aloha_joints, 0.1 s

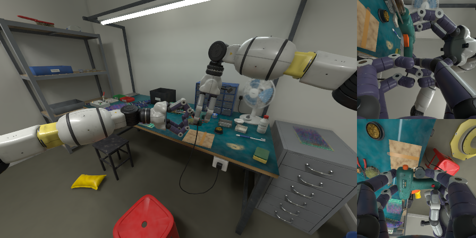R joints 121 31 -102 76 -62 91 64, 805 -236 213, 5 15 -99, -94 34 0, 80, tips 30 -70 234, 29 36 234, -29 85 234, -29 -76 234. L joints 94 27 -90 88 -8 29 -81, 761 -177 233, 0 -100 -8, 1 -8 100, 0, tips 1 -1 235, 29 -18 173, -29 -18 173, -29 18 174. Torso joints 372. Camera 179 -12 515, 89 -12 -45, -13 -99 0
[1.643, 0.471, -1.579, 1.541, -0.144, 0.504, -1.411, 0.00, 0.001, -0.001, 0.235, 0.029, -0.018, 0.173, -0.029, -0.018, 0.173, -0.029, 0.018, 0.174, 2.119, 0.537, -1.782, 1.321, -1.089, 1.588, 1.126, 0.40, 0.030, -0.070, 0.234, 0.029, 0.036, 0.234, -0.029, 0.085, 0.234, -0.029, -0.076, 0.234, 0.372]

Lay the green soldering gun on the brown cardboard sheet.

[1.650, 0.525, -1.572, 1.562, -0.151, 0.540, -1.398, 0.00, 0.000, 0.000, 0.235, 0.029, -0.018, 0.173, -0.029, -0.018, 0.173, -0.029, 0.018, 0.174, 2.118, 0.538, -1.782, 1.319, -1.087, 1.588, 1.128, 0.32, 0.029, -0.050, 0.232, 0.029, 0.010, 0.226, -0.029, 0.053, 0.234, -0.029, -0.045, 0.232, 0.372]
